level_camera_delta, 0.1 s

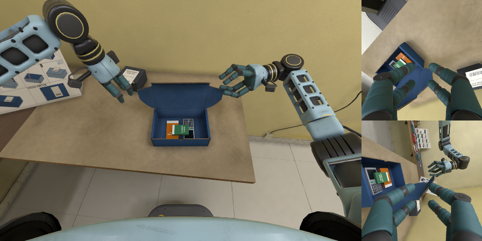R 153 360 391, -97 16 -20, -19 -97 18, 24, tips 19 -20 131, 19 20 131, -19 20 131, -19 -20 131. L -192 357 348, 18 98 5, -72 9 69, 24, tips 19 20 131, 19 -20 131, -19 -20 131, -19 20 131. Base. Head 0 56. Camera 600, 0 83 56, 100 0 0

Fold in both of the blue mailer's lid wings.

R508494500535474486501t500500500i500500500m500501500r500500500 L505496515504524496501t500500500i500499500m500500500r500500500 B500500500
